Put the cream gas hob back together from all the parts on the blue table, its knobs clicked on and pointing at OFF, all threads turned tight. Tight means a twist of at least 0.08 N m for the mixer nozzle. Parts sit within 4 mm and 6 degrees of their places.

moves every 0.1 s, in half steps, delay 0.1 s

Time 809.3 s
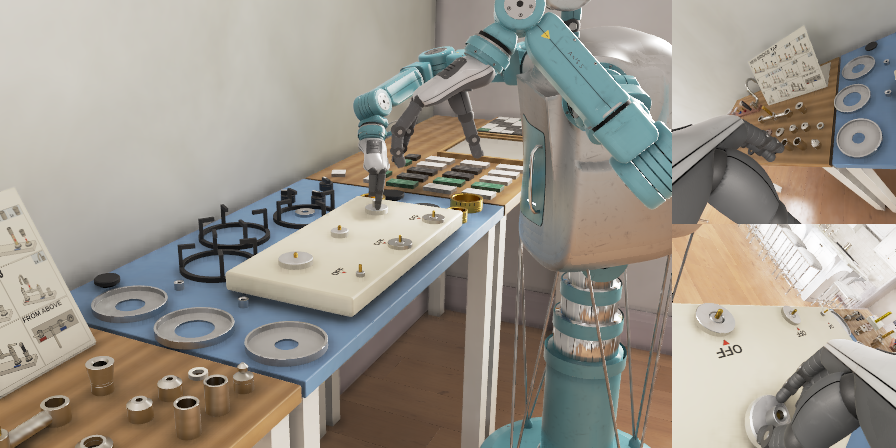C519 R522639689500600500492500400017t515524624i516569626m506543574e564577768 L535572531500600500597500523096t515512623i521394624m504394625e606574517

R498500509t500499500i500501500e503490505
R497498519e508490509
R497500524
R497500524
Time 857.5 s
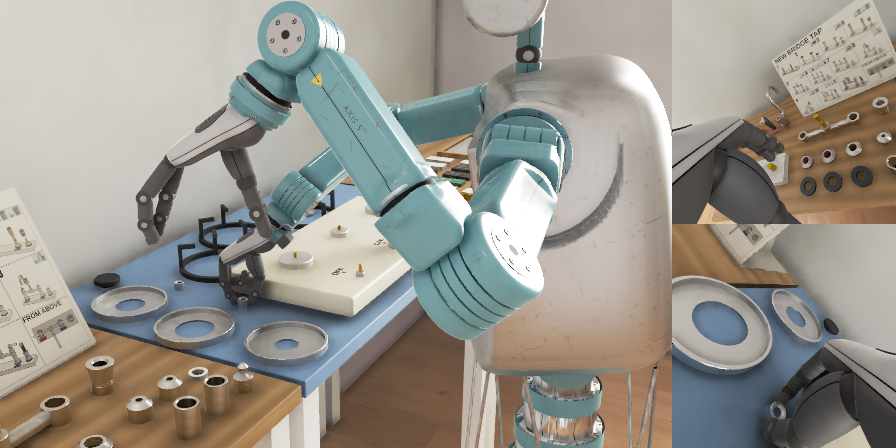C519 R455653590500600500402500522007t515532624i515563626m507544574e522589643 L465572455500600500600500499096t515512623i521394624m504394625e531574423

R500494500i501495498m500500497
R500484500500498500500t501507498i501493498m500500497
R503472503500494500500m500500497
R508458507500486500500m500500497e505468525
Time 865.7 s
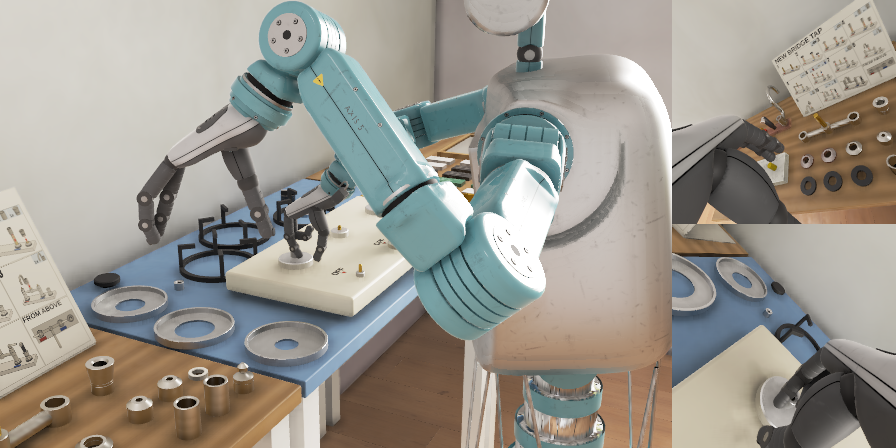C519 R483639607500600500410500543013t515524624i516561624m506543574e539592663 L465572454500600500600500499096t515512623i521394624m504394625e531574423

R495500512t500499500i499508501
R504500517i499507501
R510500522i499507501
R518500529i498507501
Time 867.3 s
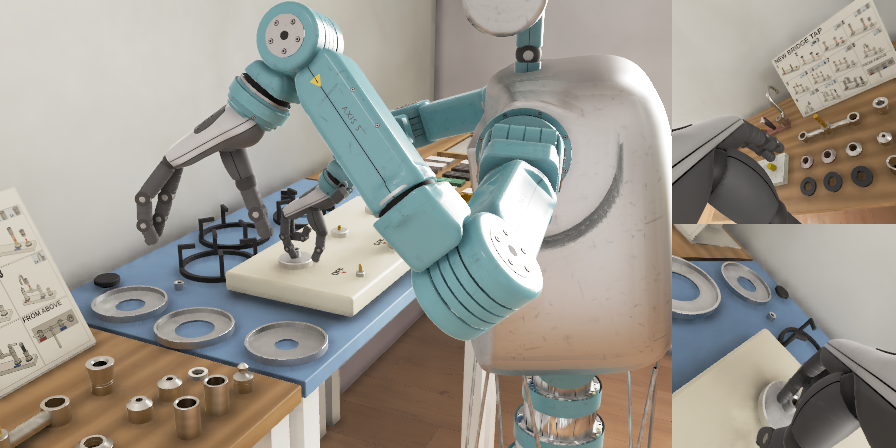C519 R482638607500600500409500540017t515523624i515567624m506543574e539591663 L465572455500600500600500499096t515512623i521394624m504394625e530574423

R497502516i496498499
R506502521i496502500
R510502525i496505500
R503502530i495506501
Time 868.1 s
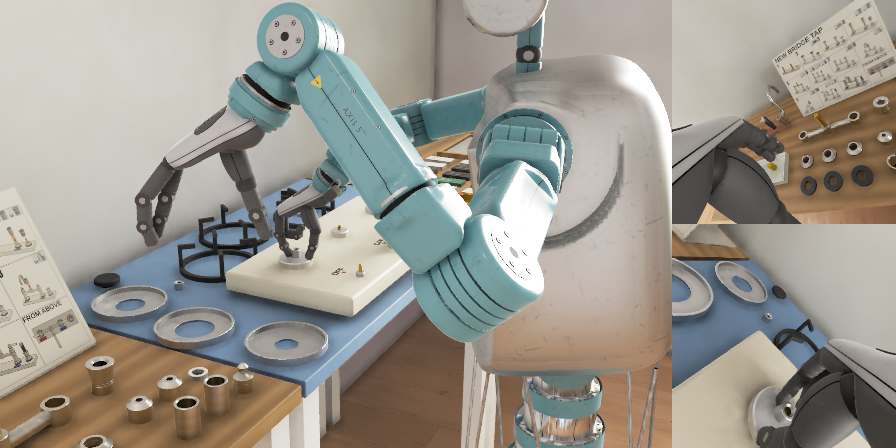C519 R479639613500600500409500542019t515523624i514571625m506543574e540590665 L464572455500600500600500499096t515512623i521394624m504394625e530574423

Ri499502500
Ri501497500
hold
hold
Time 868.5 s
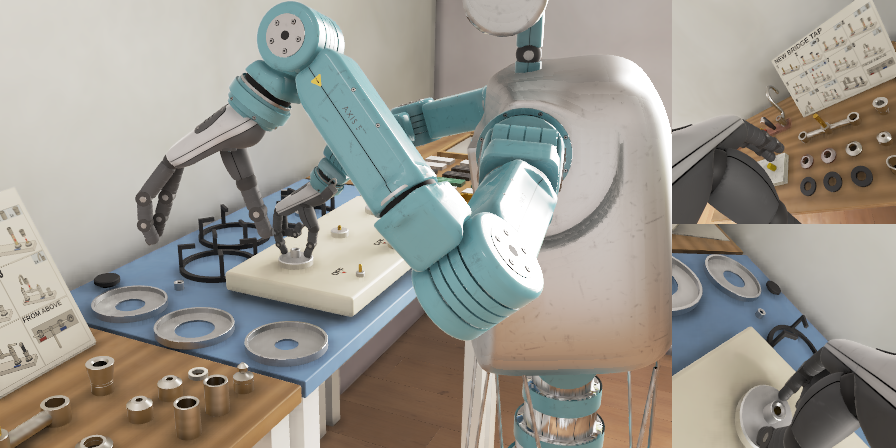C519 R479639613500600500409500542020t515523624i514572625m506543574e540590665 L465572455500600500600500499096t515512623i521394624m504394625e530574423

R507500495
R512500489
R518502489
R521502492
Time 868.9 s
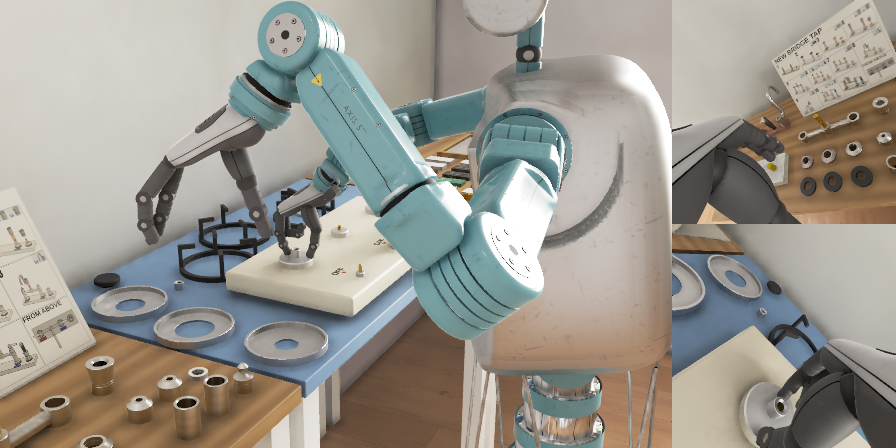C519 R481639611500600500409500542020t515523624i515573626m506543574e540591665 L465572455500600500600500499096t515512623i521394624m504394625e531574423

R523500498
R524500505i501494499
R525502508i501490499
R523502504i502487499
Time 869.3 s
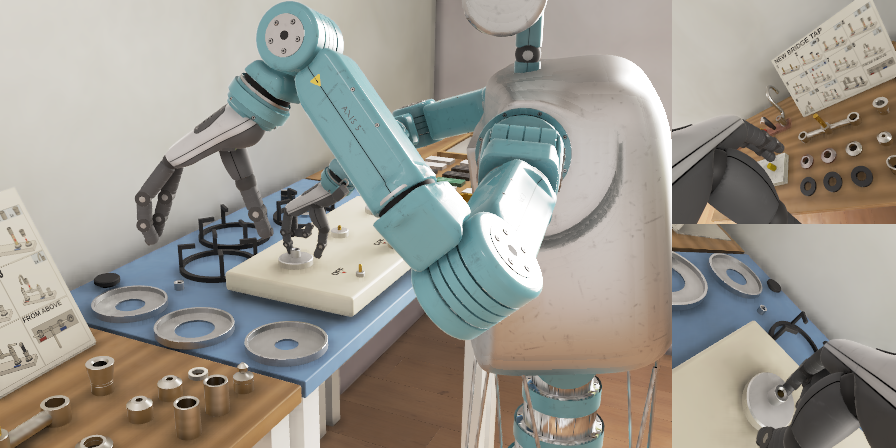C519 R485639613500600500409500543023t515523624i514578626m506543574e542591667 L465572455500600500600500499096t515512623i521394624m504394625e531574423

R514502493i502486498
R503500487i502488498
R495500482
R489500480e481496486
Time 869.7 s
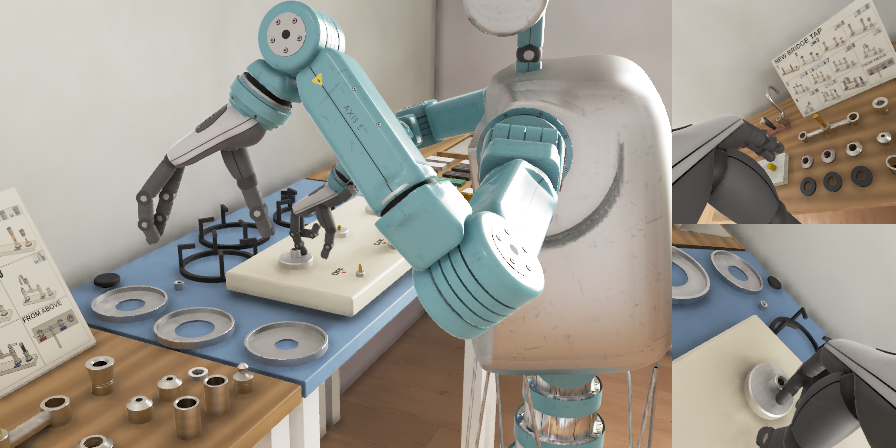C519 R487639611500600500410500543015t515523624i516563624m506543574e542592666 L465572455500600500600500499096t515512623i521394624m504394625e531574423

R482500479i500502501
R478500483i500506502
R477502490i499509502
R480502499i499510502
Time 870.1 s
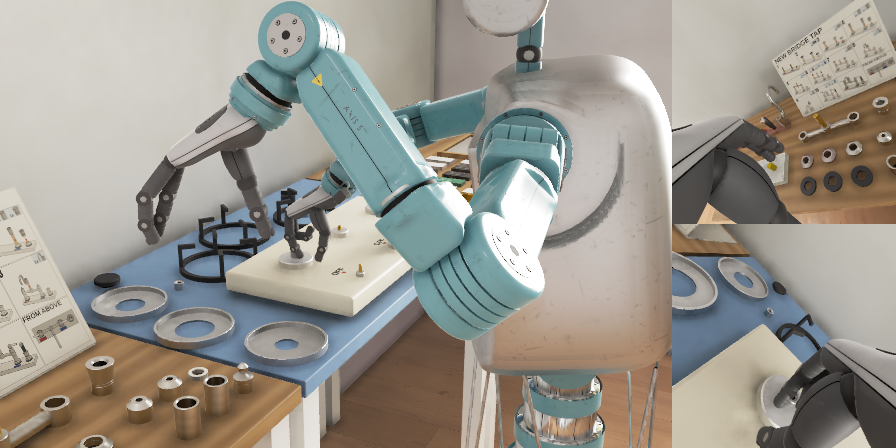C519 R483639607500600500409500542014t515523624i517561624m506543574e539591663 L465572455500600500600500499096t515512623i521394624m504394625e531574423

R486500507i499509502
R495500512i499507501
R504500517
R511500520i498503500
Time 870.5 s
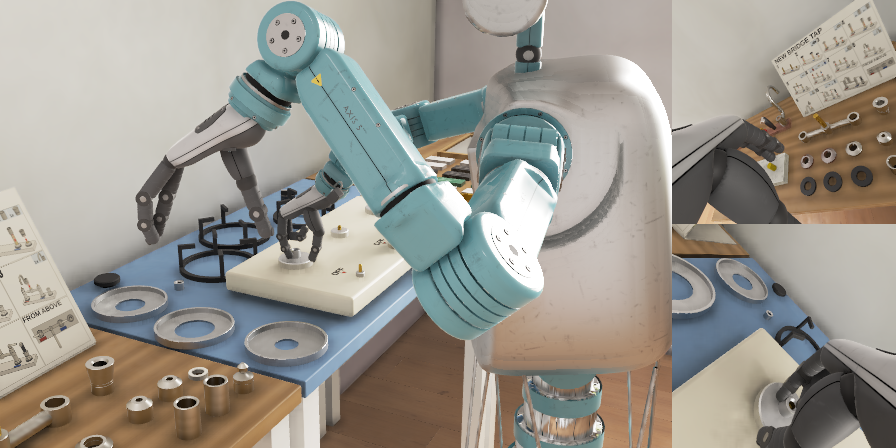C519 R481639608500600500409500542019t515523624i516571626m506543574e538591663 L465572455500600500600500499096t515512623i521394624m504394625e531574423

R518500521
R524502518i498496499
R523502510i499492499
R519500503i501489499
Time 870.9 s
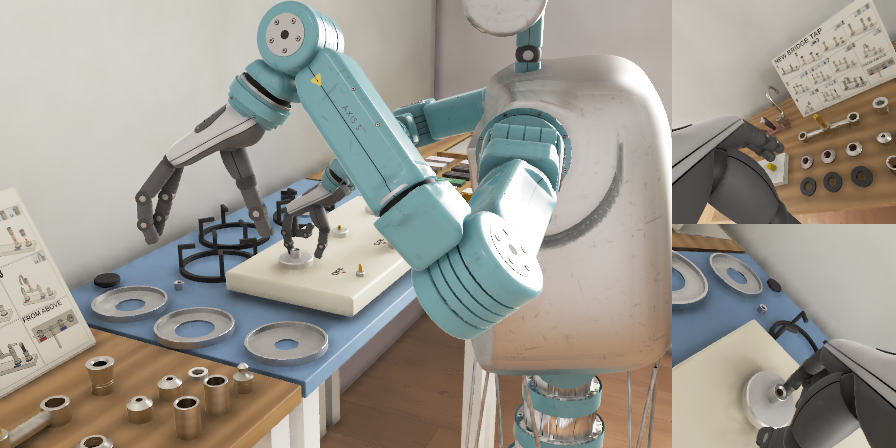C519 R484639612500600500409500542023t515523624i513579626m506543574e542591666 L465572455500600500600500499096t515512623i521394624m504394625e531574423

R512500495i502489499
R505500488i502491499
R497500482i501492499
R488500477i501494499
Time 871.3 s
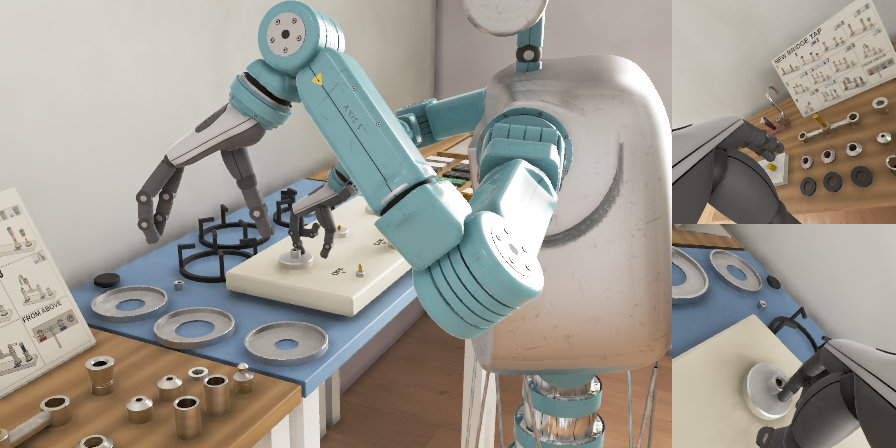C519 R487639612500600501410500543019t515523624i514570625m506543574e543591667 L465572455500600500600500499096t515512623i521394624m504394625e531574423

R481500473
R476502476i500503501
R476502487i500508502
R480502496i499510502
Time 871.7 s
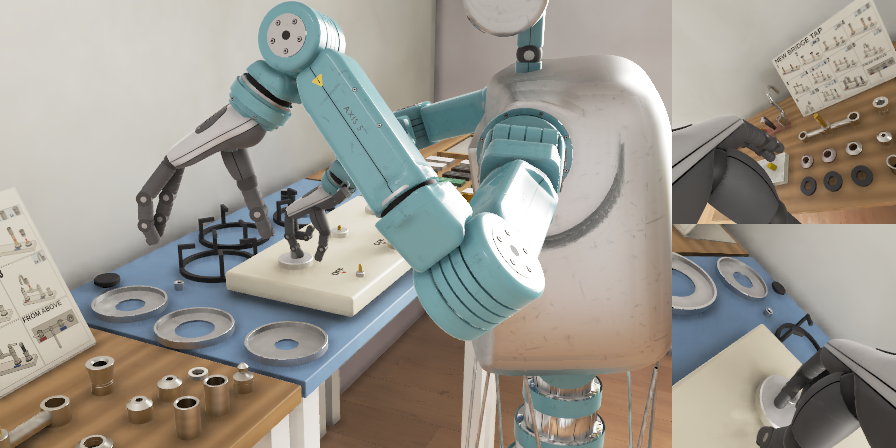C519 R483639607500600500409500542014t515523624i516561624m506543574e538592663 L465572455500600500600500499096t515512623i521394624m504394625e531574423

R488502505i499511502
R494500510i499509502
R504500517
R511500520i499504500e514490517
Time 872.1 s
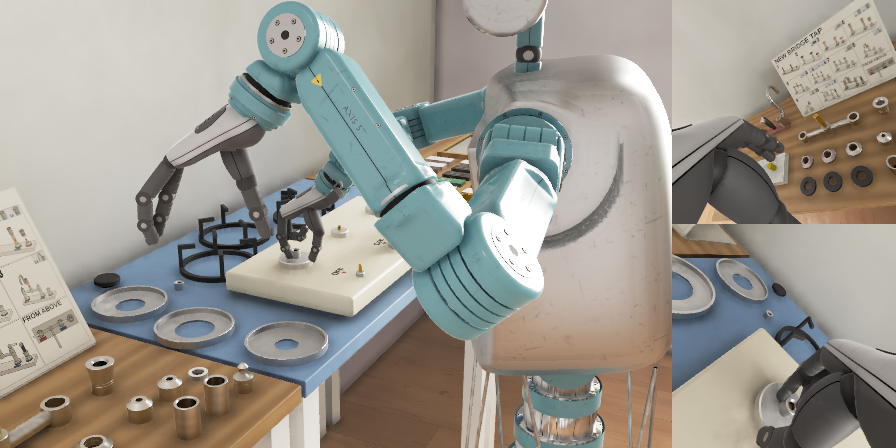C519 R481639608500600500409500542019t515523624i516572626m506543574e538592663 L465572455500600500600500499096t515512623i521394624m504394625e531574423

R518502521
R523502520i498497499
R525502511i499492499
R520500501i500490499
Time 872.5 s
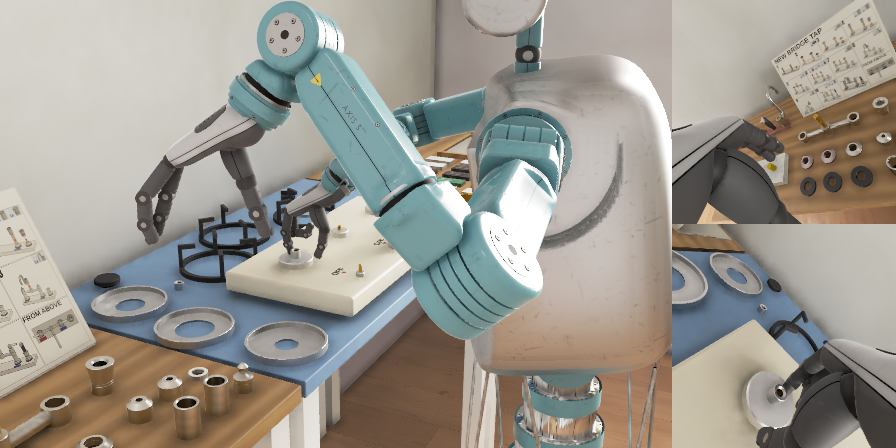C519 R484639613500600500409500542023t515523624i514579626m506543574e542590666 L465572455500600500600500499096t515512623i521394624m504394625e530574423

R511500494i501490499
R505500488i501491499
R497500482i501491499
R490500475
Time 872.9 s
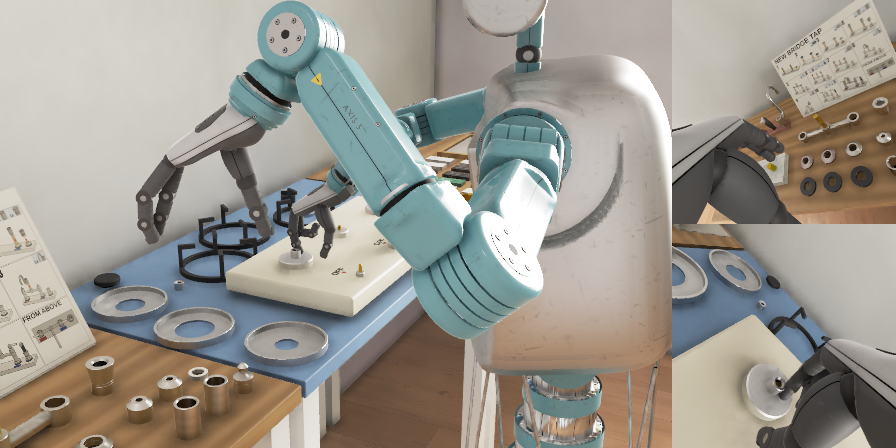C519 R486639613500600501410500543021t515523624i514574625m506543574e543591667 L465572455500600500600500499096t515512623i521394624m504394625e530574423

R484500470i502491499
R478500465i502491499
R474500466
R473498464
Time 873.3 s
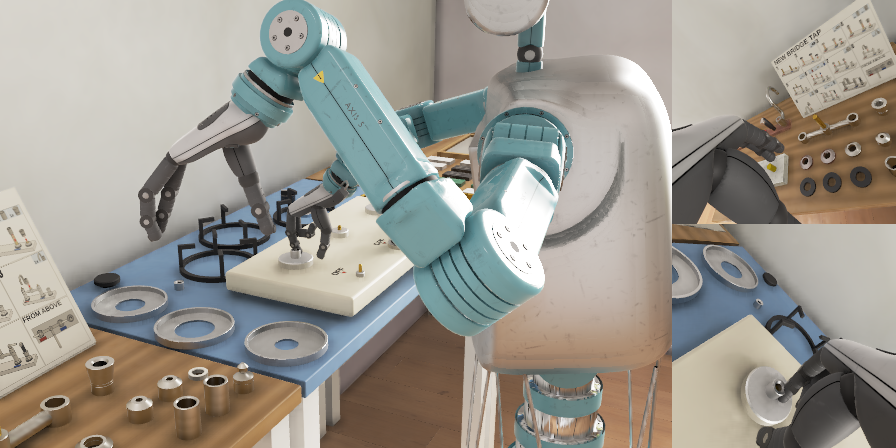C519 R484639613501600502411500546019t515523624i514570625m506543574e540591665 L465572456500600500600500498096t515512623i521394624m504394625e530574423

R481500467
R498500490i503485498
R509500514
R508500521i500501500
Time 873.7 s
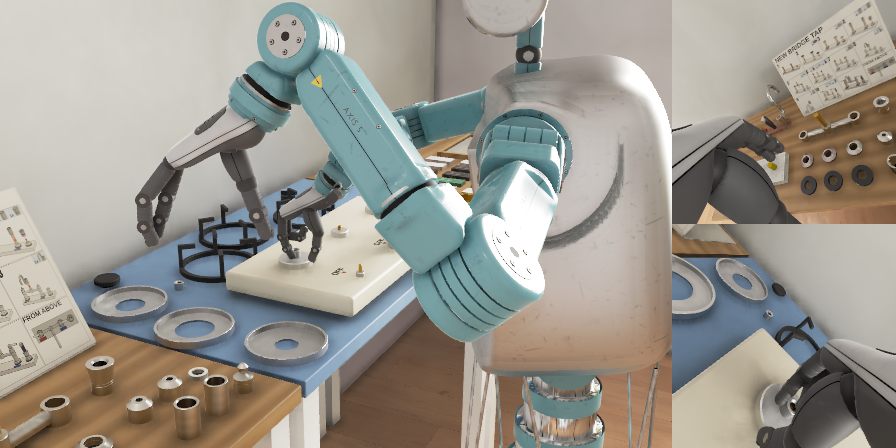C519 R481639608500600500409500542016t515523624i517564625m506543574e538591663 L465572455500600500600500499096t515512623i521394624m504394625e531574423

R500502521i499504500
R490502523i498505501
R483500525i498507501
R483500525i497508501
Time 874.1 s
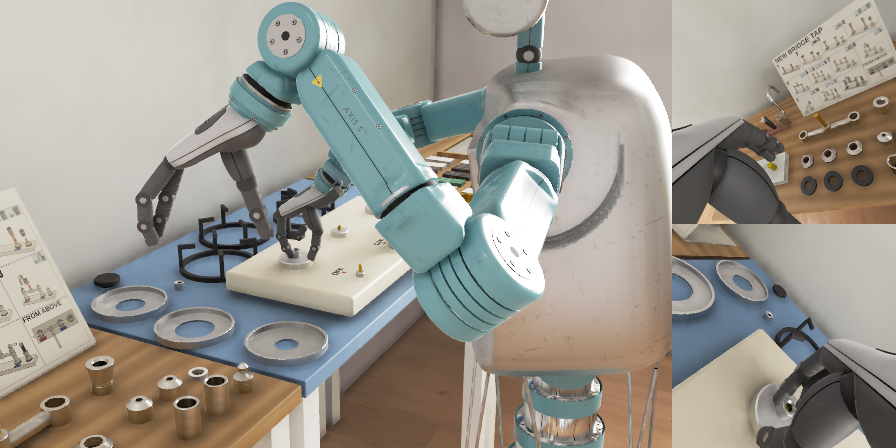C519 R480639611500600500409500542018t515523624i517569625m506543574e540591664 L465572455500600500600500499096t515512623i521394624m504394625e531574423

R491502511i497504500
R494500500i499501500
hold
Ri500499500
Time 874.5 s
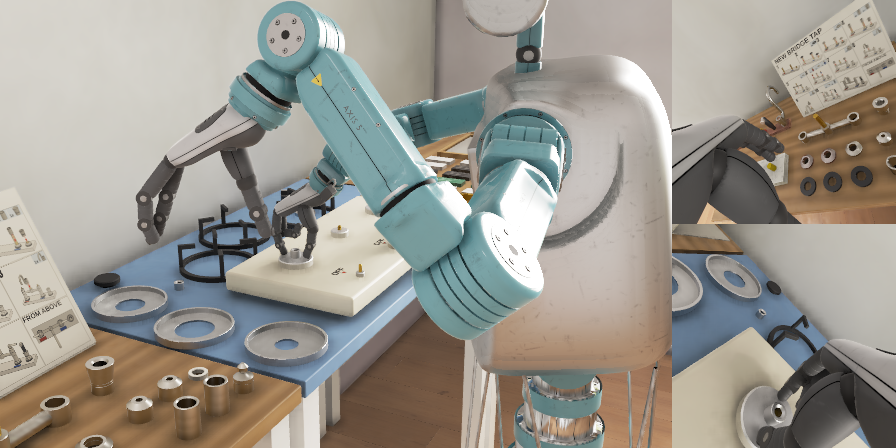C519 R478639613500600500409500542019t515523624i515571625m506543574e540591665 L465572455500600500600500499096t515512623i521394624m504394625e530574423

hold
R504500498
R512500495e500494503
R519500493
R524498491
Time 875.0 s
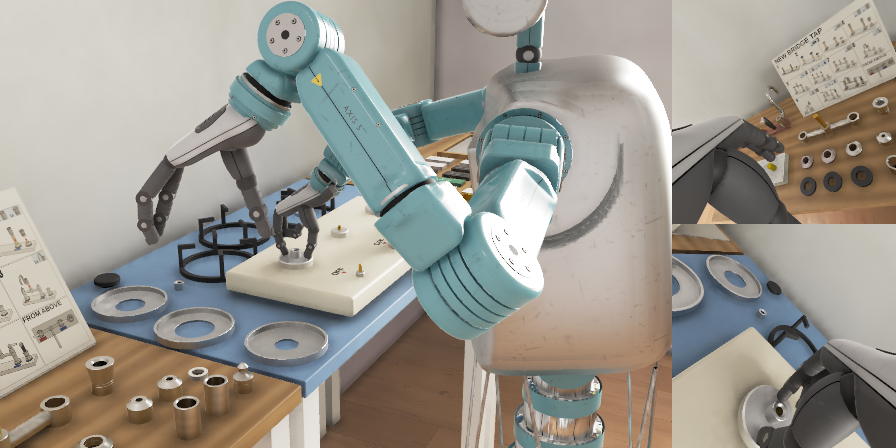C519 R479639612500600500409500542019t515523624i515571625m506543574e540590665 L465572455500600500600500499096t515512623i521394624m504394625e531574423

R524500494i500499500
R524502503
R525502508i501491499
R523502507i501488499
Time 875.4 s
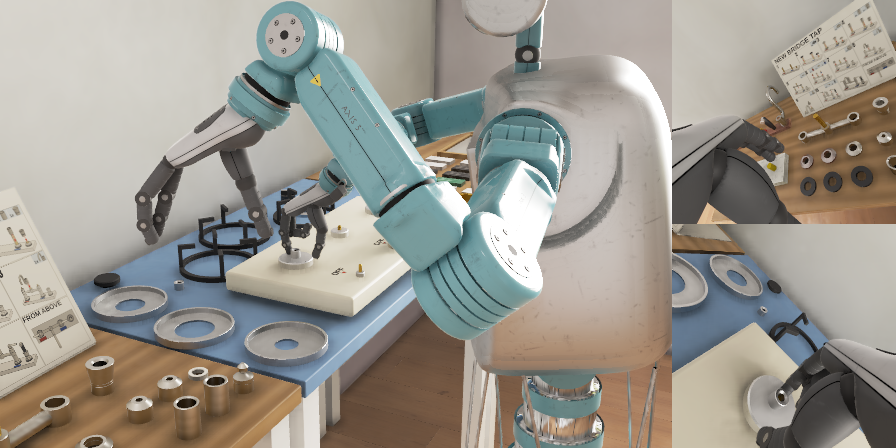C519 R483638612500600500409500542023t515523624i514579626m506543574e541590666 L464572455500600500600500499096t515512623i521394624m504394625e530574423

R518500497i502487498
R509500489i502489498
R499500486i501493499
R490500484i500499500
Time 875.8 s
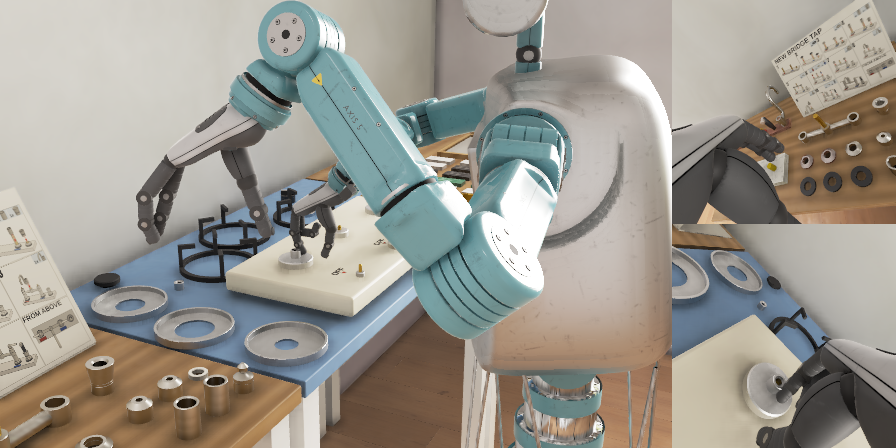C519 R487639612500600500409500542017t515523624i516567624m506543574e543591667 L465572455500600500600500499096t515512623i521394624m504394625e531574423

R485500481i500502501
R479500479i500506501
R476502485i499509502
R478504494i499511502
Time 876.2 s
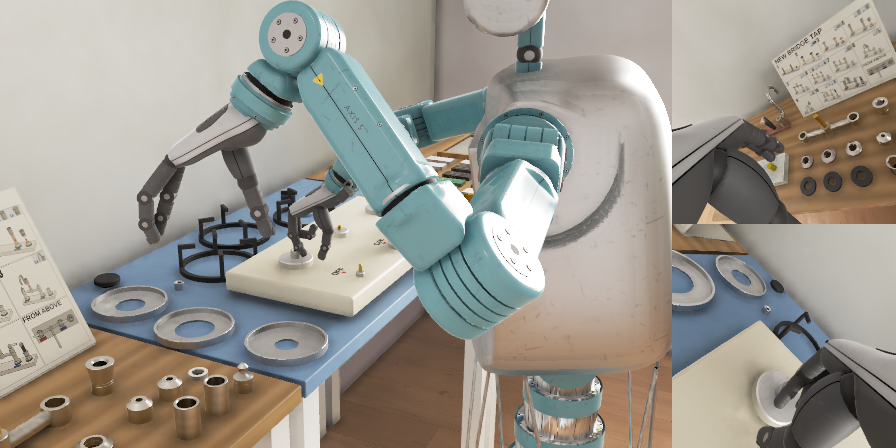C519 R484638608500600500409500542014t515523624i516561623m506543574e539592663 L465572455500600500600500499096t515512623i521394624m504394625e531574423

R483502504i499511502
R489500509i499510502
R498500514
R507500519i498504500
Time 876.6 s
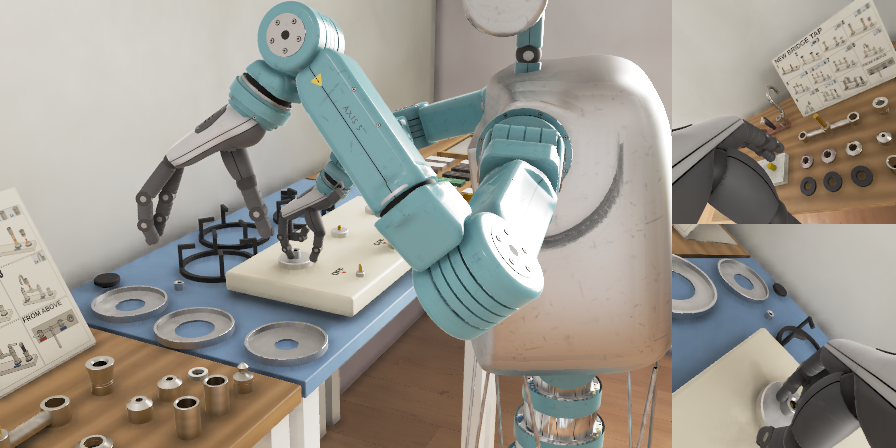C519 R481639608500600500409500542019t515523624i516572626m506543574e538592663 L465572455500600500600500499096t515512623i521394624m504394625e531574423

R507500519
R494500516i499497499
R484500512i500494499
R479500508i500494500e496490499
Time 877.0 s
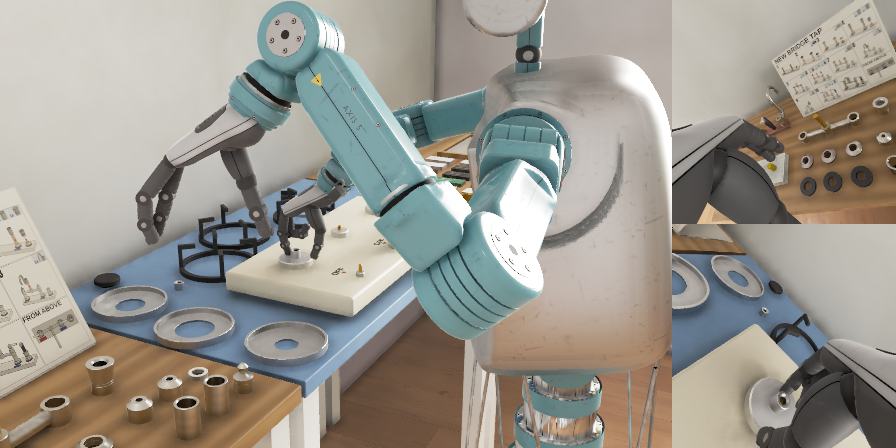C519 R482639611500600500409500542022t515523624i514577626m506543574e540591665 L465572455500600500600500499096t515512623i521394624m504394625e531574423

R485500505
R493500502i501497500
hold
hold
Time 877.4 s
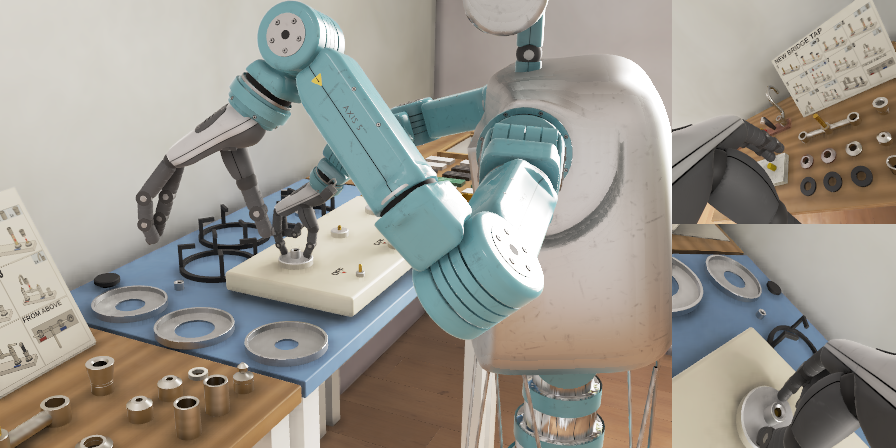C519 R478639613500600500409500542019t515523624i515571626m506543574e540590665 L465572455500600500600500499096t515512623i521394624m504394625e531574423

R507500498i500499500
R515500495
R521502492
R521502492
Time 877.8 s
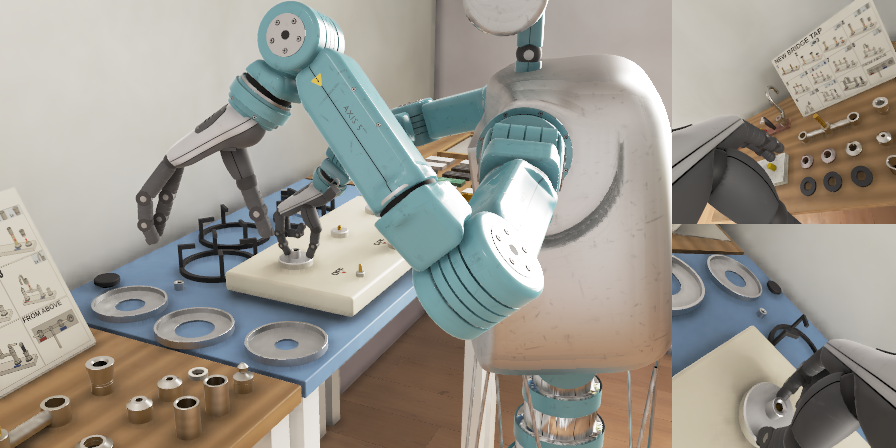C519 R480639612500600500409500542019t515523624i515571626m506543574e540590665 L465572455500600500600500499096t515512623i521394624m504394625e531574423

R523502498
R526500507i500494499
R526502510i500490498
R521502503i501487498
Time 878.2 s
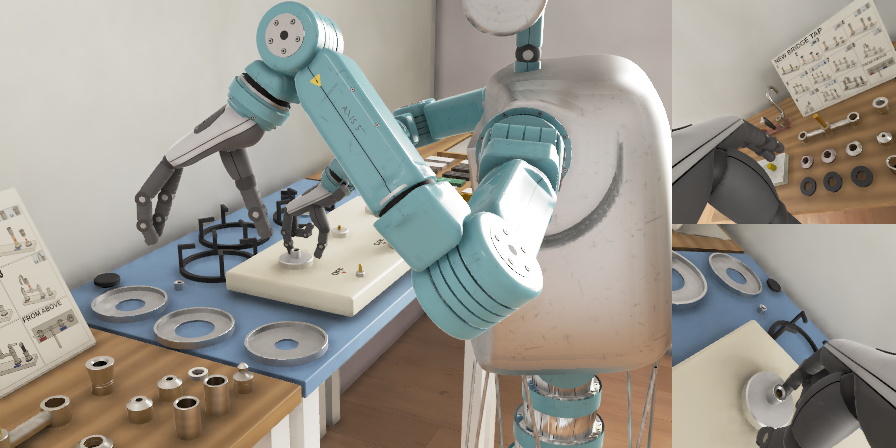C519 R484639613500600500409500542023t515523624i514578626m506543574e542591666 L464572455500600500600500499096t515512623i521394624m504394625e531574423

R511500494i502488498
R503500487i501492499
R496500483
R489500480
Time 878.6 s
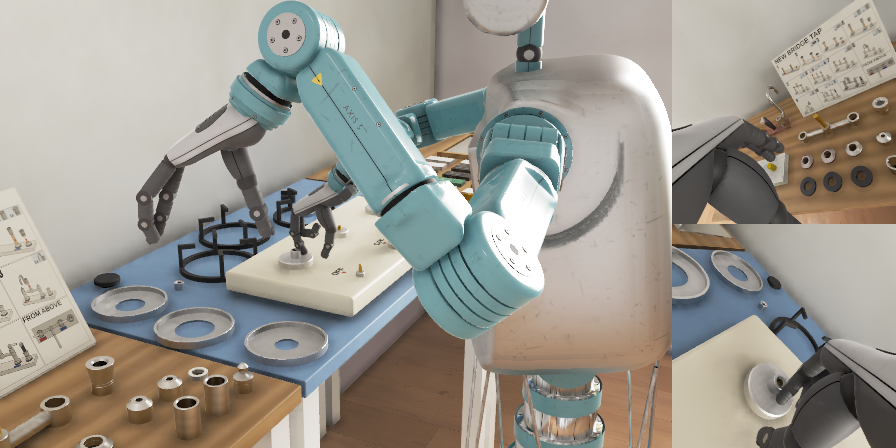C519 R487639612500600500410500543016t515523624i515565624m506543574e543591667 L465572455500600500600500499096t515512623i521394624m504394625e531574423

R480500480i500502501
R476502482i500507502
R477504490i500511503
R480502499i499512503
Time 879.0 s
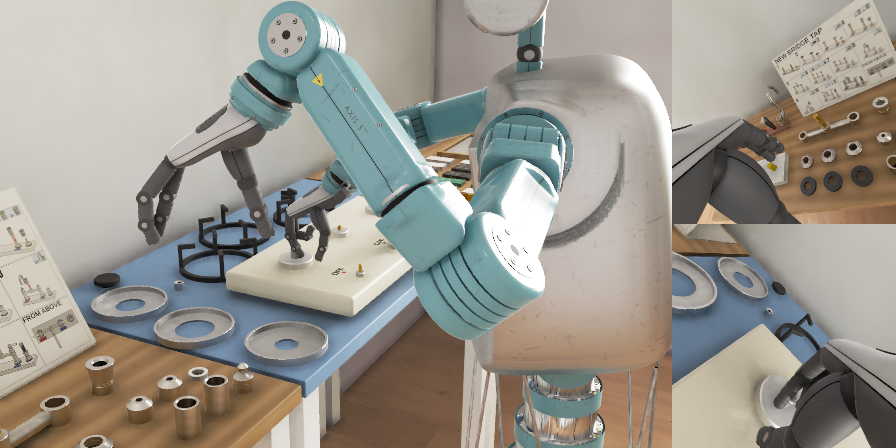C519 R483639607500600500409500542014t515523624i517562624m506543574e539592663 L465572455500600500600500499096t515512623i521394624m504394625e531574423

R486502507i499512502
R492500512i498509501
R504500517i498507500
R508500521e512490516
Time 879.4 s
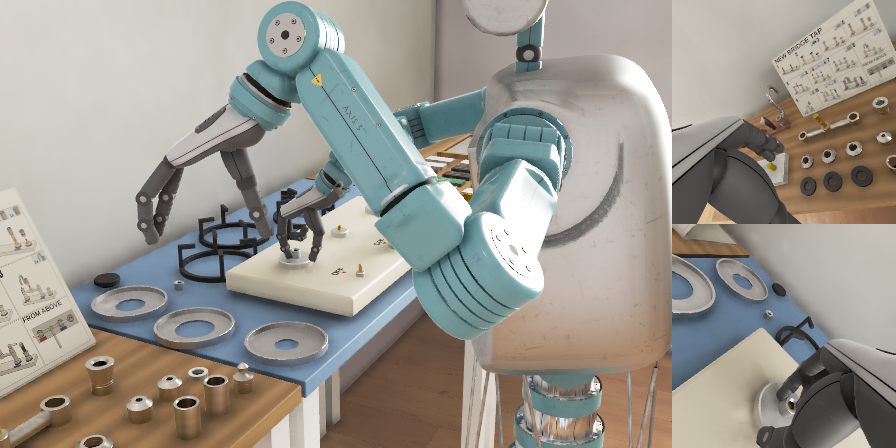C519 R481639608500600500409500542020t515523624i516573626m506543574e538592663 L465572455500600500600500499096t515512623i521394624m504394625e531574423

R500502518i499500500
R490500515i499495500
R482500511i500494500
R481500510i500495499
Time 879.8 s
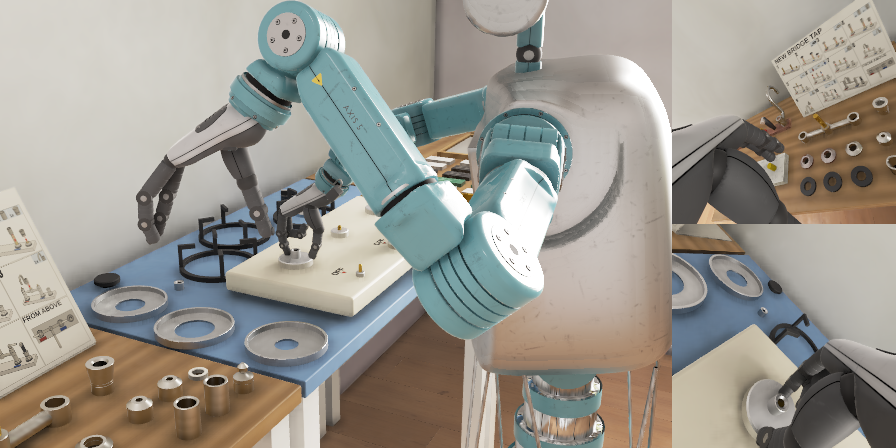C519 R481639612500600500409500542021t515523624i514575626m506543574e540590665 L465572455500600500600500499096t515512623i521394624m504394625e531574423

R488500505
hold
Ri500499500
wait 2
R498500499500502500500t500503500i500495500
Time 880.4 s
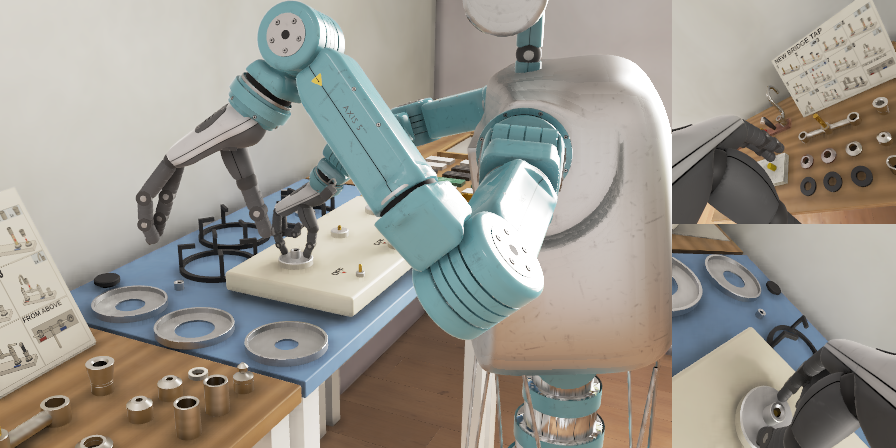C519 R478639613500600500409500542019t515523624i515571625m506543574e540590665 L465572455500600500600500499096t515512623i521394624m504394625e531574423

hold
Rt500504500i500495500
Rt500503500i501495500
Rt500503500i501495500
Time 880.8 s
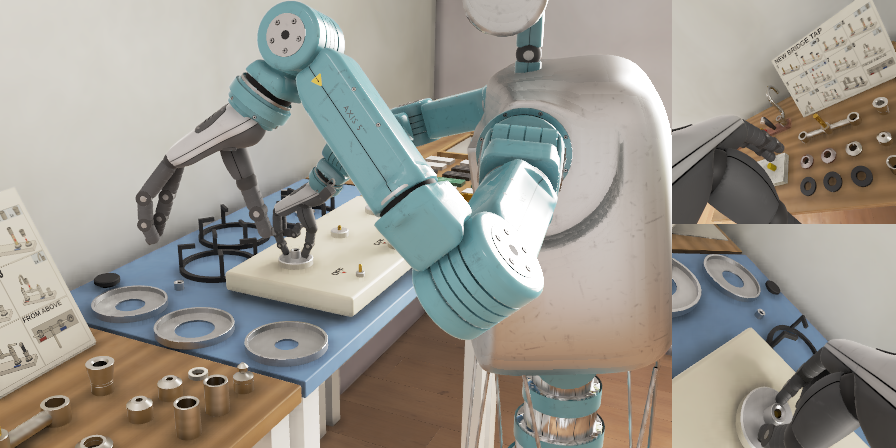C519 R478639613500600500410500543013t515526624i515566625m506543574e540590665 L465572455500600500600500499096t515512623i521394624m504394625e531574423

Rt499503500i500495500
R501500498500502500500t500503500i500495500
R501500498500504500500t500503500i500499500
R501502498500510500500t500503500
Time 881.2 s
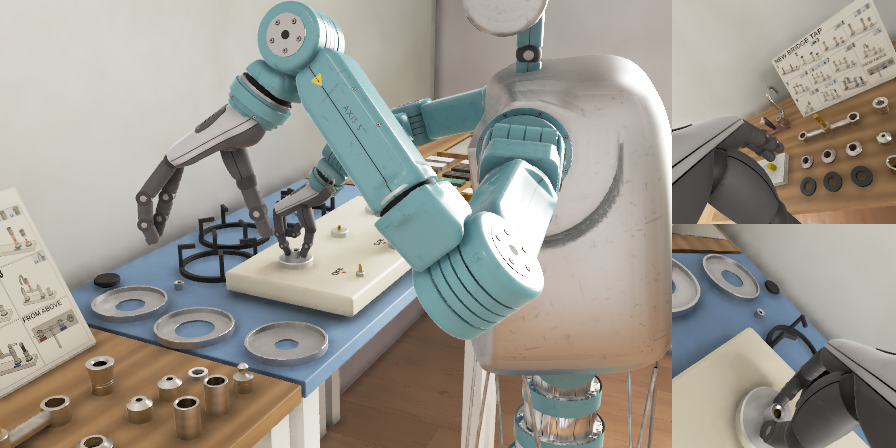C519 R478639613500600500410500544008t515530624i515562626m506543574e539590664 L465572455500600500600500499096t515512623i521394624m504394625e531574423

R500502500500520500500t500504500
R500500500500534500500t500503499i500494498
R500500500500548500500t501511496i502484495m500500498
R500500500500556500500t503520493i504476491m500500497e466510460
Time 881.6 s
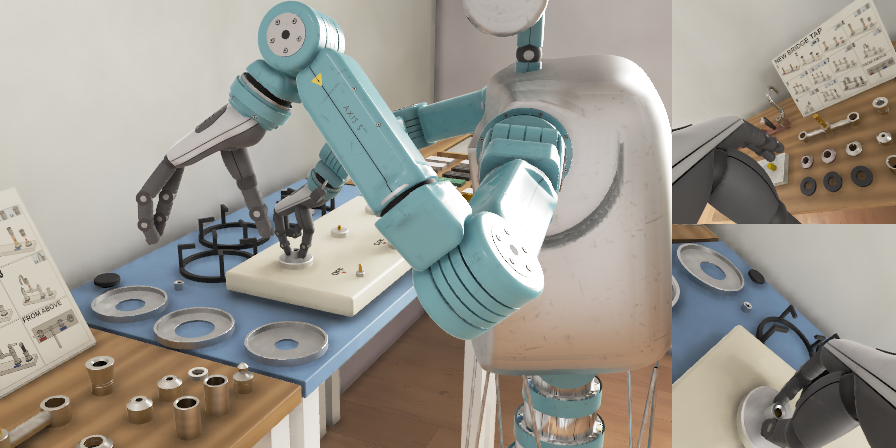C519 R478639613500600500420500560006t515531624i515561626m506543574e537592662 L465572455500600500600500499096t515512623i521394624m504394625e531574423

R503500500501560498500t503523492i505475490m500500497e460490460
R503500500501558498500m500500497e462482461
R503500500501554498500m500500497e468482467
R503500500500534500500t505522492m500500497
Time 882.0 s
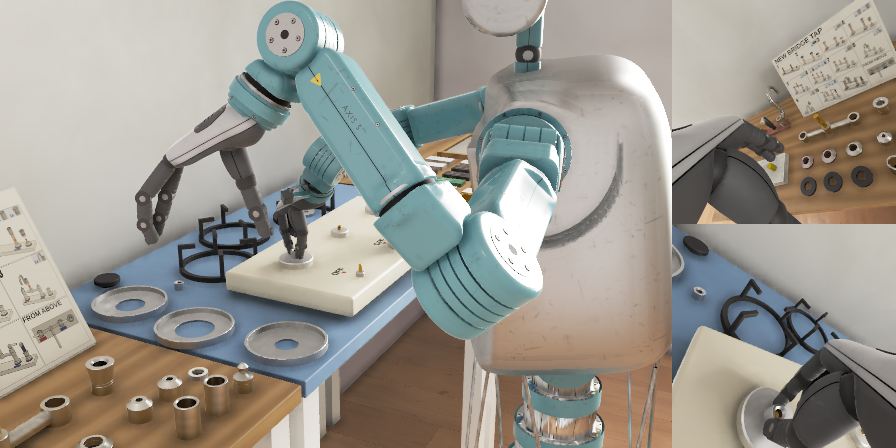C519 R478639613500600500451500587004t513532624i515560625m506543570e530591653 L465572455500600500600500499096t515512623i521394624m504394625e531574423

Rm500500497
hold
Rt507522491m500500497
hold
Rt503512497i502488496m500500499
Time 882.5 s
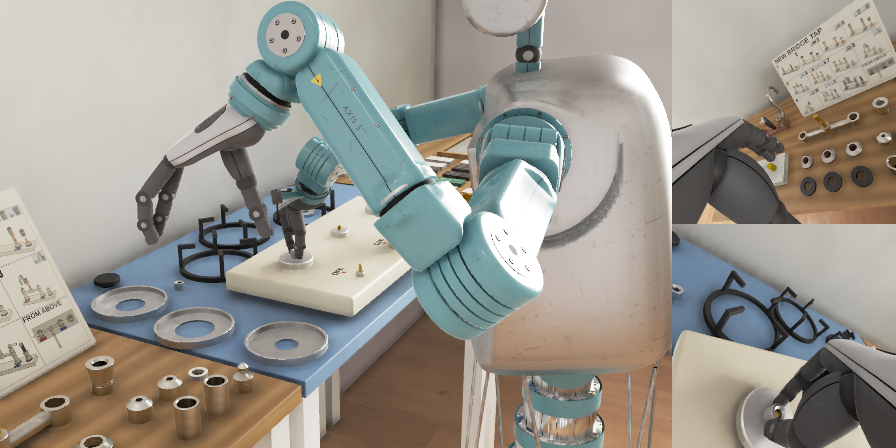C519 R478639613500600500460500592004t513532623i516559625m506544565e527590651 L465572455500600500600500499096t515512623i521394624m504394625e531574423

R501498498t499500500i500499500m500500502e496486502
R501496498t500499500i500501500m500500502e495480503
R501494498t500499500i500501500e494482500
R501490498t501498500i500501499e496482502
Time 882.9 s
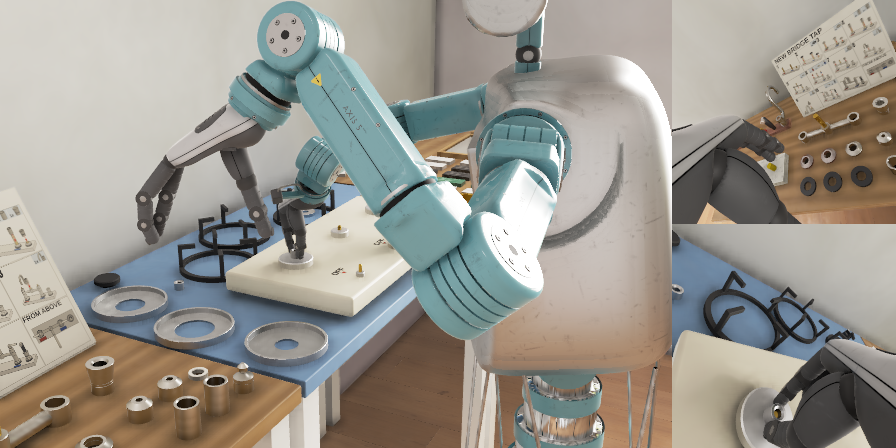C519 R478638613500600500460500592007t512531624i515562626m506544567e527588651 L465572455500600500600500499096t515512623i521394624m504394625e531574423

R501482498t500497500i500501499e495476503
R491478498500494500500t501492500i500508499m500500502e493468505
R473478498500482500500t502494501i500509500m500501503e490458502
R451482495500468500500i499506500m500501504e490452499
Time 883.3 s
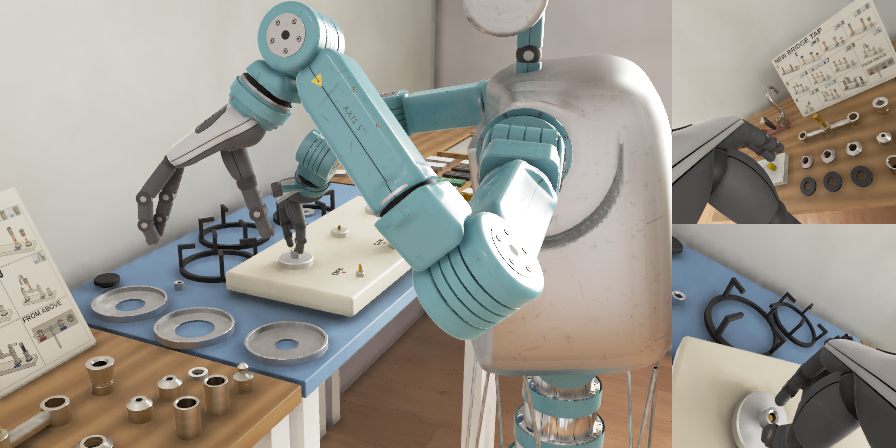C519 R476634612500600500455500589017t513525624i515569625m506544569e525581652 L465572455500600500600500499096t515512623i521394624m504394625e531574423

R434488493500456500500m500500502e493456499
R421492490500448500500t501500500m500500502e496474499
R411498489500440500500m500500502e497494497
R403504490499436502500
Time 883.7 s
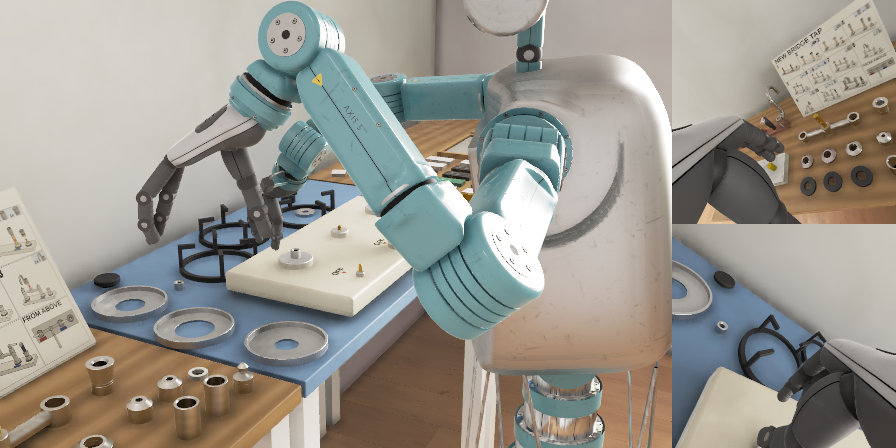C519 R463633610501600500430500571019t514523625i515571625m507544571e524575651 L465572455500600500600500499096t515512623i521394624m504394625e531574423

R403512490499434502500m500500502
R411518489499438502500
R423522491499446502500
R437522493499458504500
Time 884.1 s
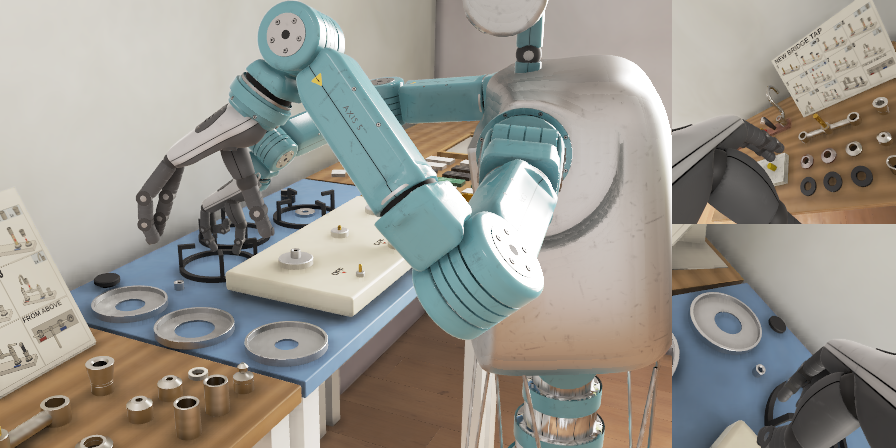C519 R442636608501600500405501530019t515524624i515571625m507544574e521577647 L465572455500600500600500499096t515512623i521394624m504394625e531574423

R454518495499470504500
R471512496499480502500
R487506499
hold
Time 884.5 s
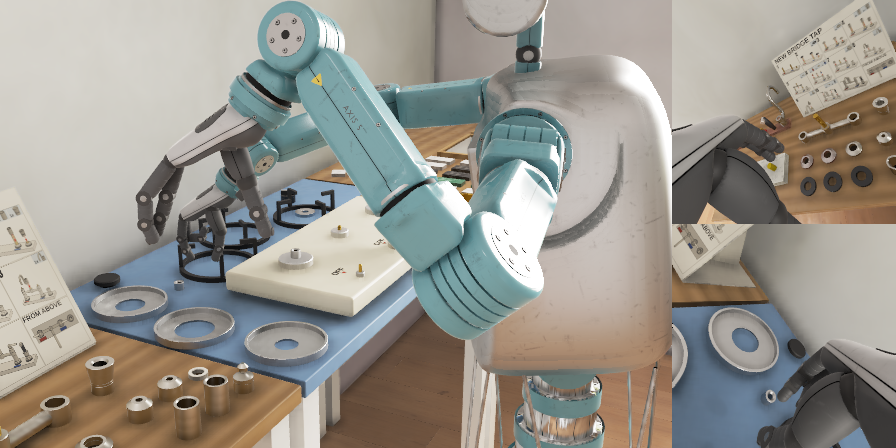C519 R435638607500600500401500514019t515524624i515571625m507544574e520579644 L465572455500600500600500499096t515512623i521394624m504394625e531574423

hold
hold
B504499500
B516497501
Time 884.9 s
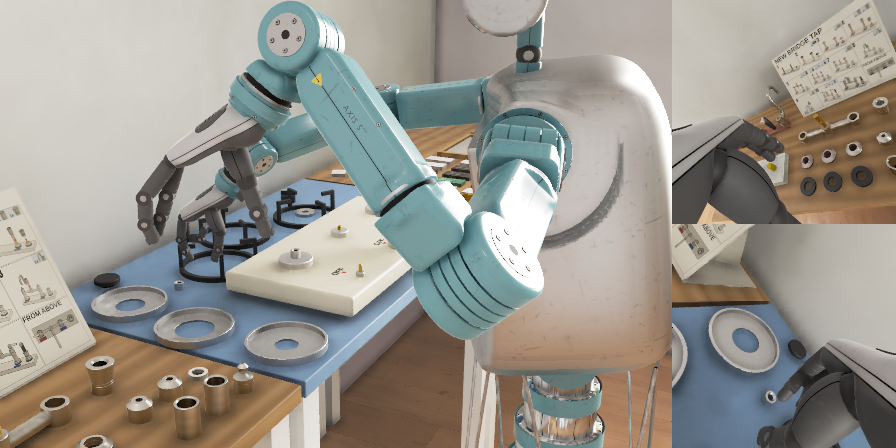C519 R435638607500600500401500514019t515524624i515571625m507544574e520579644 L464572455500600500600500499096t515512623i521394624m504394625e530574424

B529496503
B534495503
B527496503
B513498501
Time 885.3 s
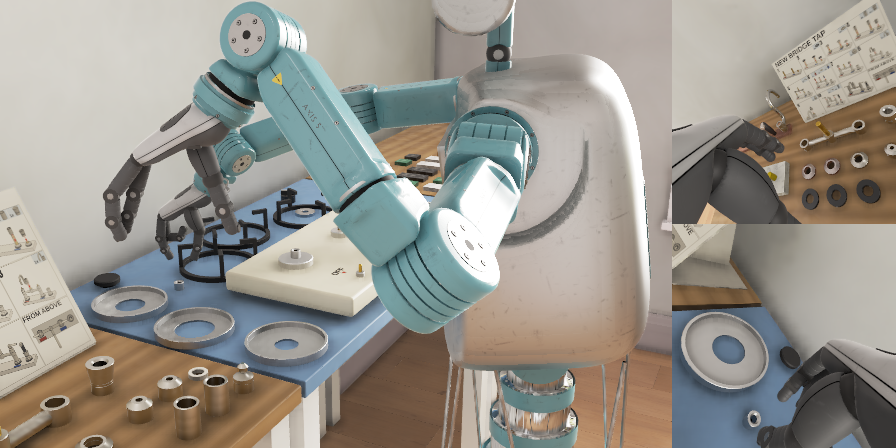C519 R423639611500600500401500514019t515524624i515571625m507544574e510579648 L453573459500600500600500499096t515512623i521394624m504394625e522574427

hold
hold
hold
hold
